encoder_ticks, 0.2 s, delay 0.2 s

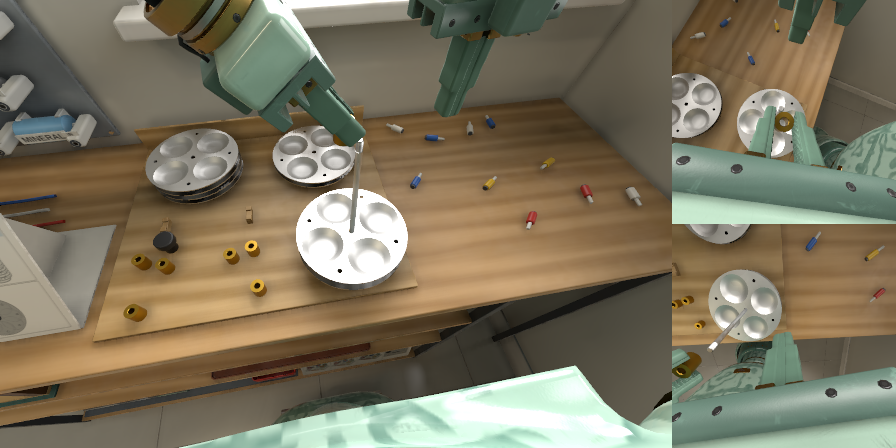R joints 128 43 -85 114 -109 128 20, 416 -170 272, 0 0 -100, 17 -99 0, 0. L joints 133 27 -93 119 128 -59 28, 394 -56 278, 10 -60 -79, -99 -17 0, 20. Torso joints 237. Base. Camera 180 -12 438, 54 -9 -84, -17 -99 0
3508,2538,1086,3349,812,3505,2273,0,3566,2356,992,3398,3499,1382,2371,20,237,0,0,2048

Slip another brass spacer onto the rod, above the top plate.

3505,2538,1085,3350,812,3502,2273,0,3573,2313,980,3363,3487,1398,2377,10,238,0,0,2048
